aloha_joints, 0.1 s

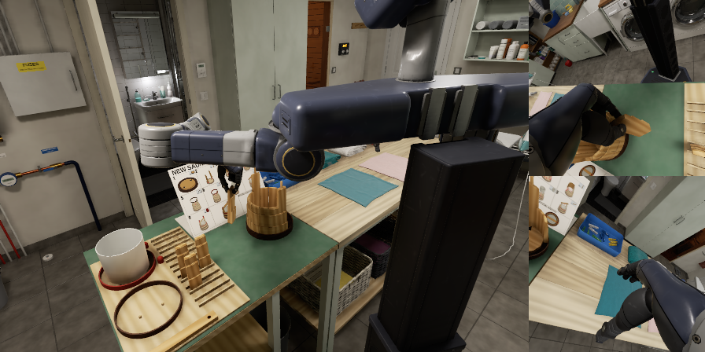R joints 54 67 -64 109 57 -87 23, 500 -199 1233, 0 0 -100, 95 30 0, 96, tips 15 -12 123, 21 106 124, 4 106 125, -13 107 122, -28 104 102. L joints 70 93 -100 80 126 -91 -107, 400 346 1167, 2 7 -100, 41 91 7, 1, tips 15 -36 124, 16 -58 125, 6 -45 63, -10 -43 56, -22 -42 51. Torso joints 791. Base. Camera -469 395 1645, 88 -17 -45, -21 -98 -4
[1.219, 1.624, -1.740, 1.398, 2.207, -1.582, -1.868, 0.01, 0.015, -0.036, 0.124, 0.016, -0.058, 0.125, 0.006, -0.045, 0.063, -0.010, -0.043, 0.056, -0.022, -0.042, 0.051, 0.947, 1.164, -1.125, 1.901, 0.997, -1.510, 0.407, 1.00, 0.015, -0.012, 0.123, 0.021, 0.106, 0.124, 0.004, 0.106, 0.125, -0.013, 0.107, 0.122, -0.028, 0.104, 0.102, 0.791, 0.000, 0.000, 0.000]

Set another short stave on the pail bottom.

[1.121, 1.639, -1.729, 1.369, 2.228, -1.458, -1.670, 0.00, 0.015, -0.044, 0.121, 0.017, -0.051, 0.122, 0.006, -0.045, 0.063, -0.011, -0.043, 0.056, -0.022, -0.041, 0.051, 0.947, 1.165, -1.123, 1.901, 0.999, -1.512, 0.407, 1.00, 0.015, -0.012, 0.123, 0.021, 0.106, 0.124, 0.004, 0.106, 0.125, -0.013, 0.107, 0.122, -0.028, 0.104, 0.102, 0.790, 0.000, 0.000, 0.000]
